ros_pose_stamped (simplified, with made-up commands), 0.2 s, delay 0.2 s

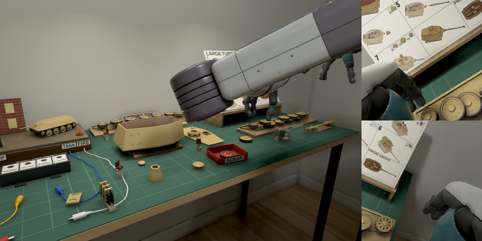R 629 -293 221, 0 0 -100, 100 0 0, 119, tips 21 -14 152, 30 130 154, 6 130 155. L 615 132 89, 1 0 -100, -98 -19 -1, 58, tips 22 -19 153, 30 -97 155, 6 -97 155. Camera -134 773 331, 89 -35 -28, -36 -93 1
right_pose: {position: {x: 0.6286, y: -0.2935, z: 0.2212}, orientation: {x: -0.707, y: -0.707, z: -0.001, w: 0.000}}
right_gripper: {position: 0.1190}
right_thumb: {thumb_x: 0.0213, thumb_y: -0.0135, thumb_z: 0.1519}
right_index: {index_x: 0.0300, index_y: 0.1296, index_z: 0.1536}
right_middle: {middle_x: 0.0057, middle_y: 0.1302, middle_z: 0.1545}
left_pose: {position: {x: 0.6151, y: 0.1324, z: 0.0894}, orientation: {x: -0.772, y: 0.636, z: -0.007, w: 0.003}}
left_gripper: {position: 0.0579}
left_thumb: {thumb_x: 0.0217, thumb_y: -0.0188, thumb_z: 0.1532}
left_index: {index_x: 0.0296, index_y: -0.0968, index_z: 0.1546}
left_middle: {middle_x: 0.0057, middle_y: -0.0974, middle_z: 0.1549}

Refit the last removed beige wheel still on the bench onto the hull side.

right_pose: {position: {x: 0.6284, y: -0.2933, z: 0.2208}, orientation: {x: -0.707, y: -0.707, z: 0.000, w: 0.000}}
left_pose: {position: {x: 0.5756, y: 0.2125, z: 0.0777}, orientation: {x: -0.772, y: 0.636, z: -0.004, w: 0.002}}
left_gripper: {position: 0.0580}
left_thumb: {thumb_x: 0.0215, thumb_y: -0.0188, thumb_z: 0.1532}
left_index: {index_x: 0.0296, index_y: -0.0967, index_z: 0.1546}
left_middle: {middle_x: 0.0057, middle_y: -0.0975, middle_z: 0.1549}
